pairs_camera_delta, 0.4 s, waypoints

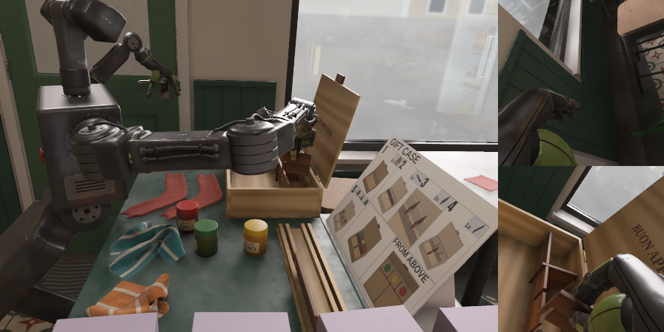R 137 -31 1134, -3 83 56, 26 -53 80, 0, tips 14 39 123, 24 54 125, 7 54 125, -10 43 56, -22 41 51. L -343 -292 1499, -4 92 38, -89 14 -43, 96, tips 15 12 123, 21 -106 124, 4 -106 125, -13 -107 122, -28 -104 102. Base. Camera 1347, 4 -92 -38

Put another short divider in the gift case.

R: position x=+0 y=+5 z=+2 thumb thumb_x=+9 thumb_y=+34 thumb_z=-19 index index_x=-4 index_y=-17 index_z=-9 middle middle_x=-3 middle_y=-22 middle_z=-14 ring ring_x=+0 ring_y=+0 ring_z=+0 little little_x=+0 little_y=+0 little_z=+0 | L: position x=+0 y=+0 z=+0 | base forward=+0 left=+0 turn_left=+0.0
